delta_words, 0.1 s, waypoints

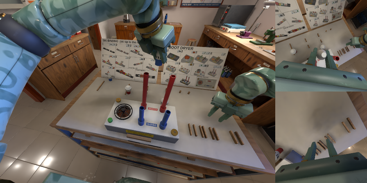R 373 390 232, -2 100 0, 77 1 -64, 34. L 86 151 340, 41 84 37, 67 0 -74, 27. Base. Camera 494, 0 70 72, 100 0 0

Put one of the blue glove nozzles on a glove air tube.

R up 1 tipaway 0 L right 26 down 14 near 120 tipnear 1 cw 19 close 27 B500500500
